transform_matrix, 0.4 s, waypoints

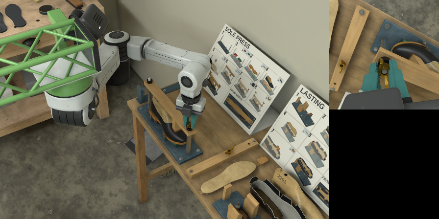R 727 -47 187, 1 0 -100, -61 79 -1, 18. Base. Camera 112 -933 1302, 36 62 -70, 87 -50 0
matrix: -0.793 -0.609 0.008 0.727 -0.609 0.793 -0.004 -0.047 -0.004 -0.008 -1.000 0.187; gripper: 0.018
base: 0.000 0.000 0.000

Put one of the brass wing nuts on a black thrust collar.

matrix: -0.805 -0.593 0.003 0.725 -0.593 0.805 -0.007 -0.047 0.001 -0.007 -1.000 0.186; gripper: 0.054
base: 0.000 0.000 -0.001
